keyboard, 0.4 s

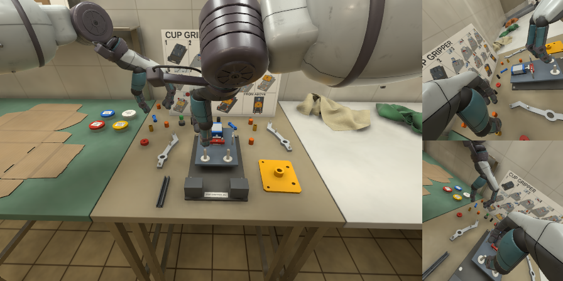R -17 263 388, -2 100 5, -15 -6 99, 32, tips 21 31 153, 34 84 155, 9 84 155. L -172 278 562, 0 100 0, -83 0 -55, 45, tips 22 -25 153, 34 -91 155, 9 -90 154. Base. Camera 392, 0 60 80, 100 0 0

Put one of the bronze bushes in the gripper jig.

R> z14 thumb 0 -18 3 index -4 20 3 middle -2 -20 -17
